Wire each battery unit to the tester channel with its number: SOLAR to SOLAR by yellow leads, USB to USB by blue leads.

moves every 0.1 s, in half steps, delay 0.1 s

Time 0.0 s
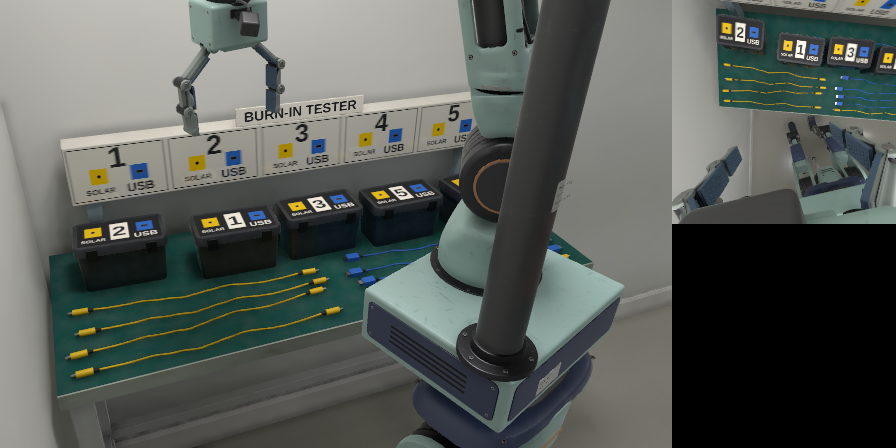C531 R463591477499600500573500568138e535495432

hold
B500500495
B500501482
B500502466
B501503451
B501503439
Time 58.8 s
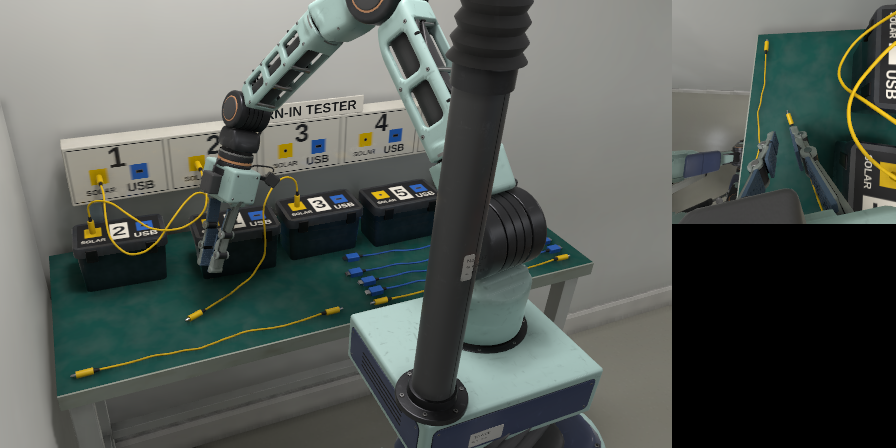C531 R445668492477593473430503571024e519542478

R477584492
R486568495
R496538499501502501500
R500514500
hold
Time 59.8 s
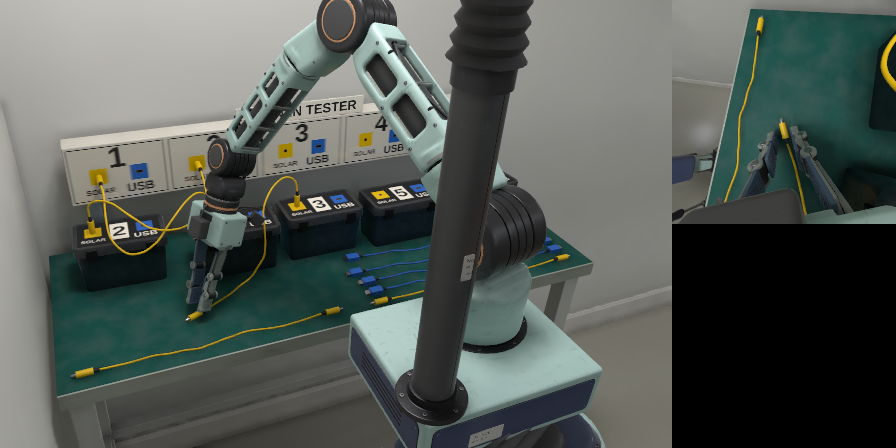C531 R440687490477594475427501568024e509555484

R496522496
R497516497
R499508499
R499504499
hold
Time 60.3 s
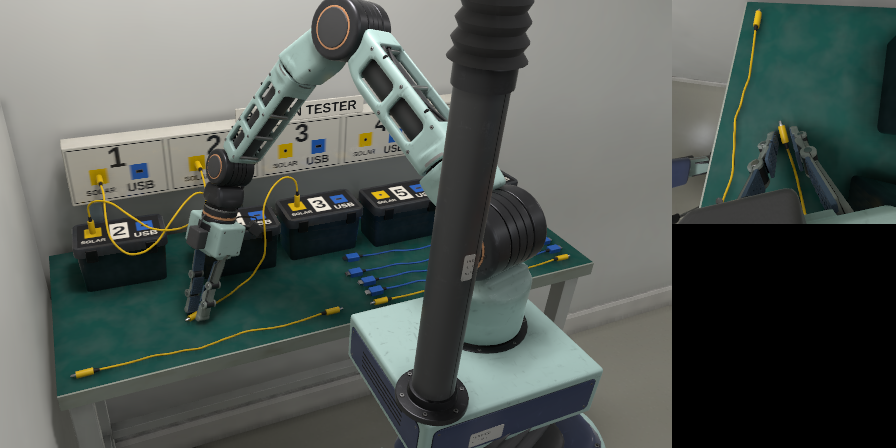C531 R439691489477594475427500569023e507558485

R499504499500500500476
hold
hold
hold
hold
hold
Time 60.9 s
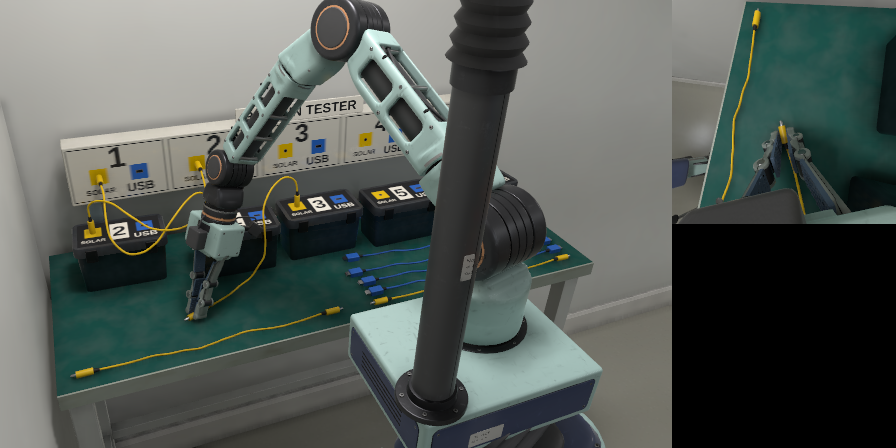C531 R439692489476594476427500569011e507558485

hold
hold
R506470497
R508436497
R508402500e529436461
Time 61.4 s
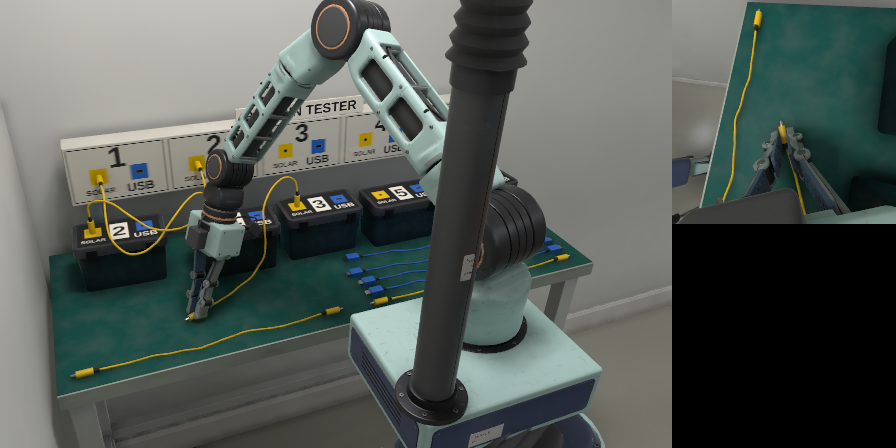C531 R439691489477594475427500569010e508556485

R510386498e536428451
R513376498499506499500
R518370504499516499500
R527378512499536499500
R534390522499556499500
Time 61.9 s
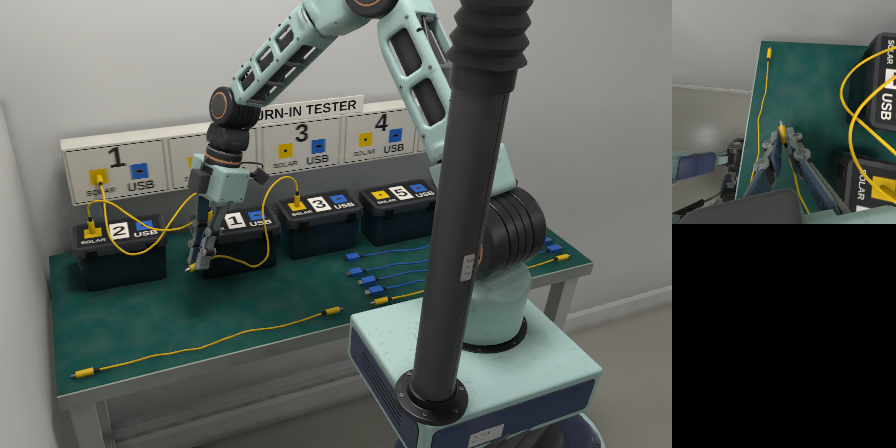C531 R443659489475594477431500573010e519537471

R546404536499566499500
R556420548499568499500
R563444561499568499500
R571462574500572497500
R568478579500570497500
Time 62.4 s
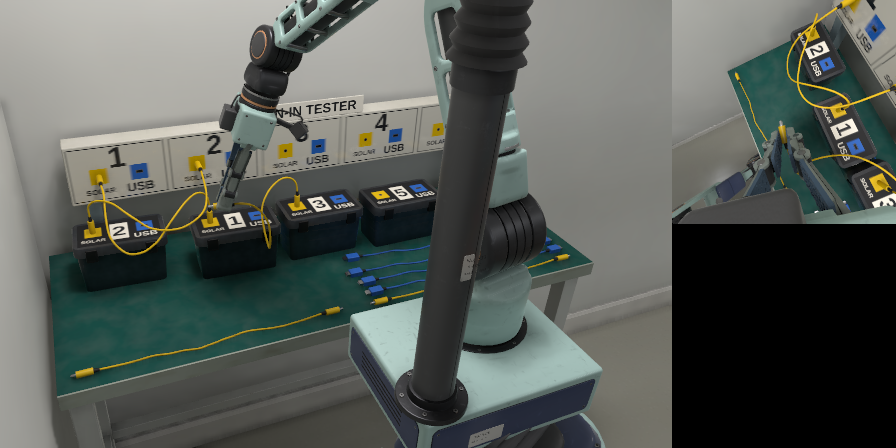C531 R456634500466594494484500599010e535523453

R567486584500570497500
R562492588500570497500
R555500590501570499500
R551510594501572499500
R547518595501572499500
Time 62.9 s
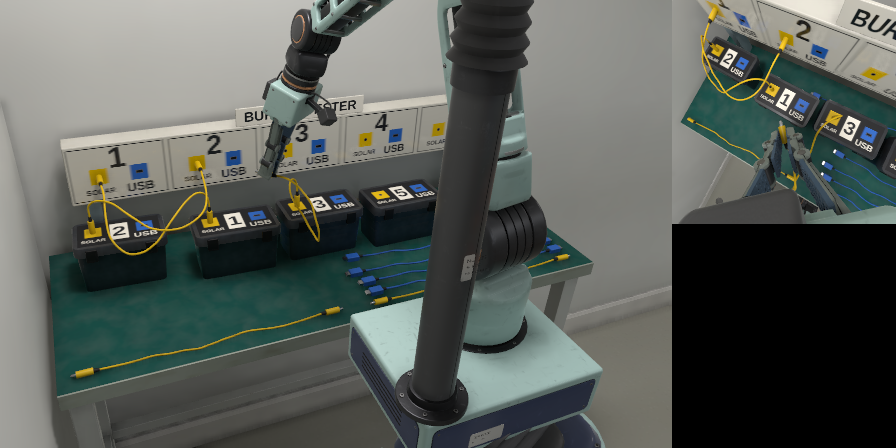C531 R474631523470594515548501588010e538521450

R540524600500570497500
R533528604501566499500
R520534597501550499500
R507536585501530499500
R497532564503514500500
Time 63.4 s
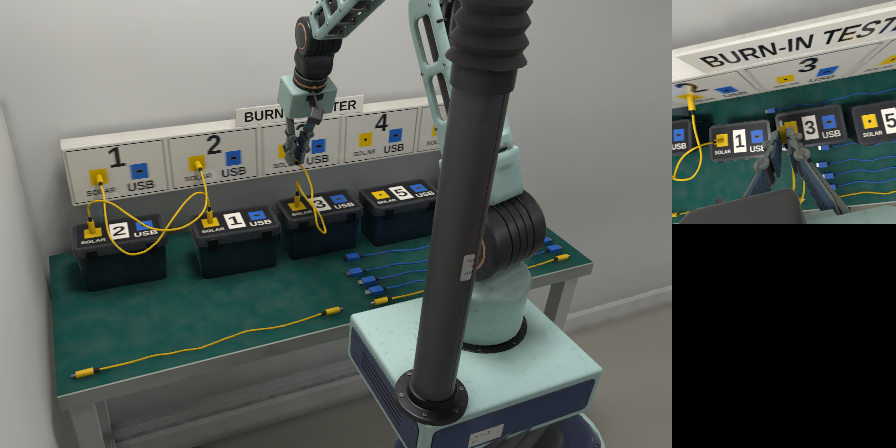C531 R483637550485595528589501545010e528528462

R489526543
R492512520
hold
hold
hold
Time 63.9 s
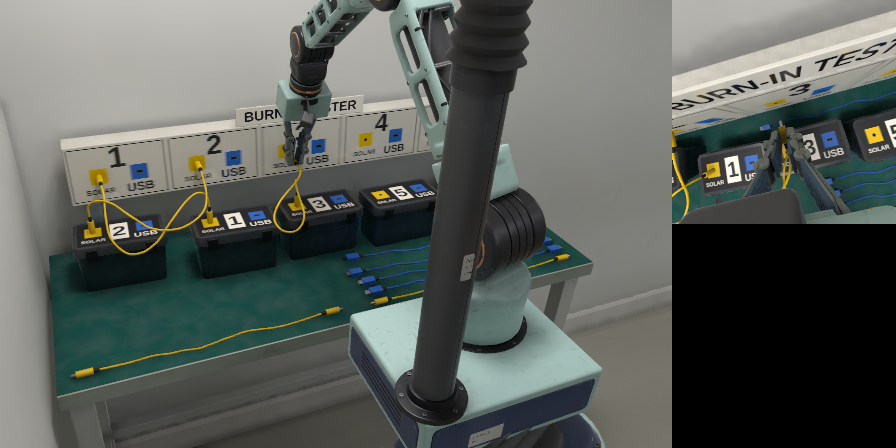C531 R482643560487594530592500539010e523534469

hold
hold
hold
hold
hold
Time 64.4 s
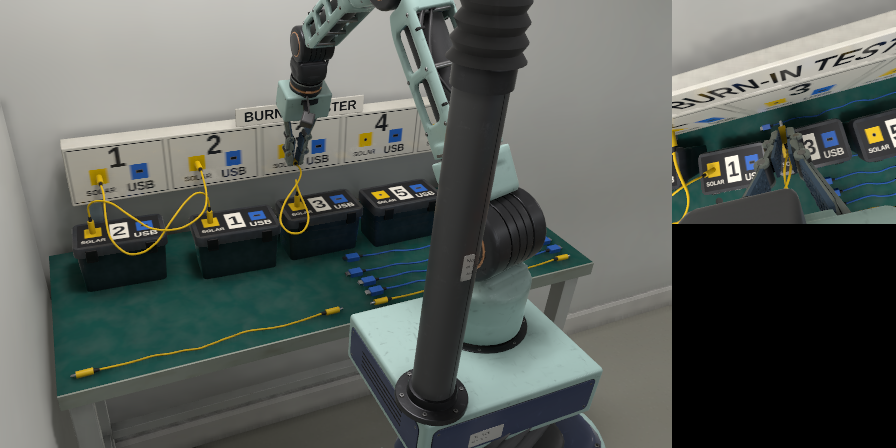C531 R482643560487594530592500539010e523534469

hold
hold
hold
hold
hold
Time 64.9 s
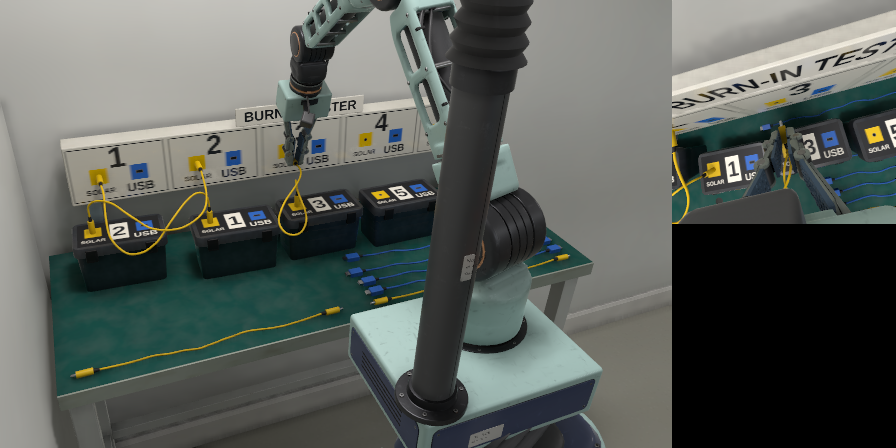C531 R482643560487594530592500539010e523534469

hold
R496500513
R492500523501502499500
R491502527
R491500524
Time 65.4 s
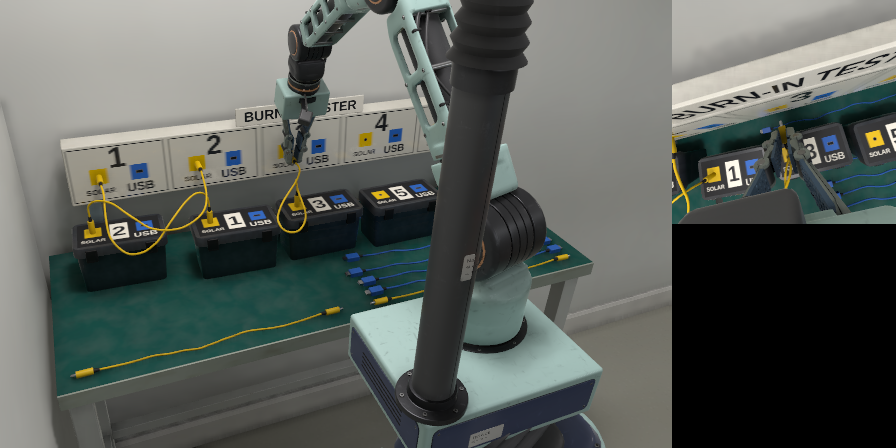C531 R481643563488594530592500539010e522535471

R495500520
R493500516
R492500514
R495500514
R495500514
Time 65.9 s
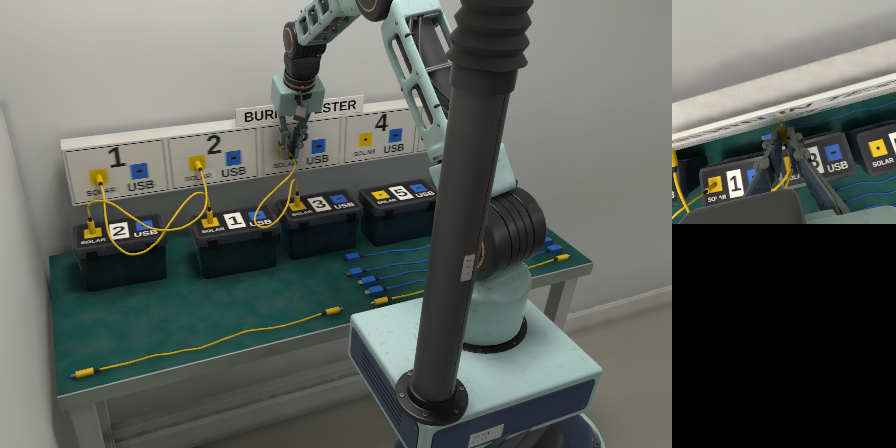C531 R479643567488595530592499539010e520538474

R493500519
R491500524
R488500533
R485500538
R485498538
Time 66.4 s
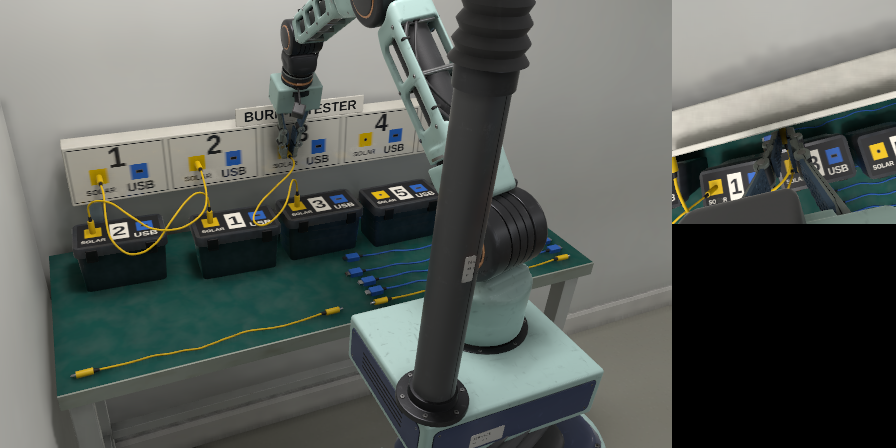C531 R478643569489595529592499539011e519541477

hold
hold
R495494514
R501496499
R504494493
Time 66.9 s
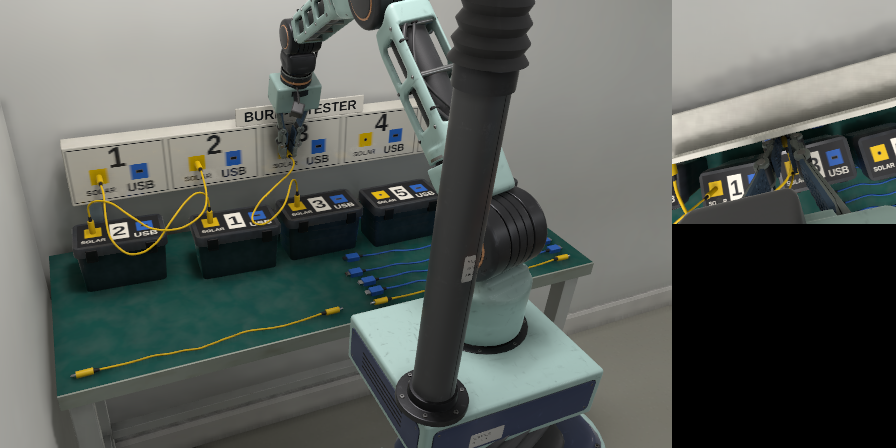C531 R478643570489595528592499539011e518542478

R504494490
R504494490
hold
hold
hold
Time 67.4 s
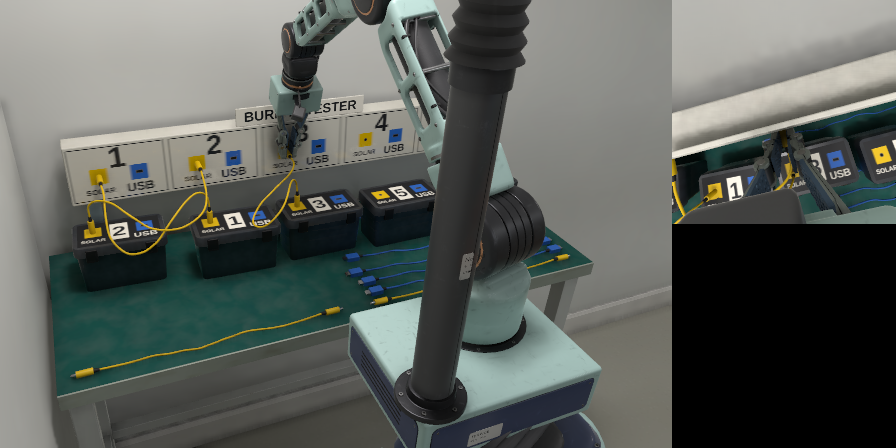C531 R478643570487594531592500539011e519540476

hold
R504494490497500500513
hold
R504494493500500500500
hold
R504488493
R512460479
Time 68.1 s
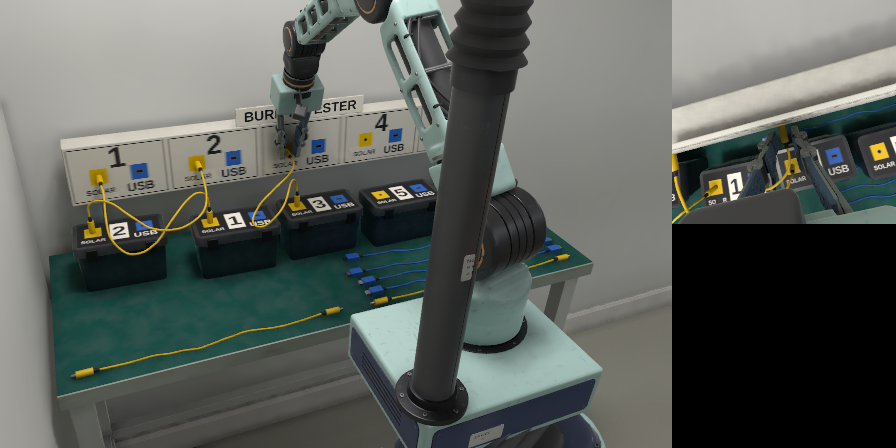C531 R478643569487594531592500539024e520539475

R532444458494506503500
R558454437486514506500
R577472429473526510500e543464464
R579484426461536515500
R575494431454542519503
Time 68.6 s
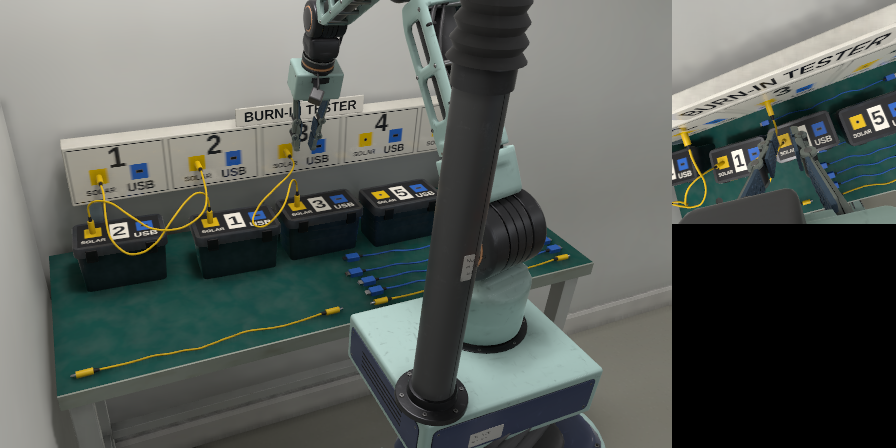C531 R490632557486596523596507528024e529530466

R577500435451546519500
R575502436451546519500
R575506436454544519500
R578510436452546521500
R581514439451546519500
